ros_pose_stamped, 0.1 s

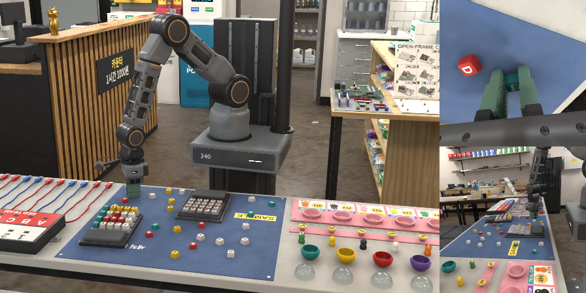R 365 -229 12, 0 0 -100, -83 -56 0, 17. Base. Camera 1699 435 651, -91 -26 -31, -28 96 0
pose: {position: {x: 0.3651, y: -0.2289, z: 0.0121}, orientation: {x: 0.884, y: -0.467, z: 0.001, w: 0.001}}
gripper: {position: 0.0173}
base: {forward: 0.0000, left: 0.0000, turn_left: 0.000}

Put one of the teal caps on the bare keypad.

pose: {position: {x: 0.3656, y: -0.2268, z: 0.0355}, orientation: {x: 0.883, y: -0.469, z: 0.001, w: 0.001}}
gripper: {position: 0.0133}
base: {forward: 0.0002, left: 0.0000, turn_left: 0.000}
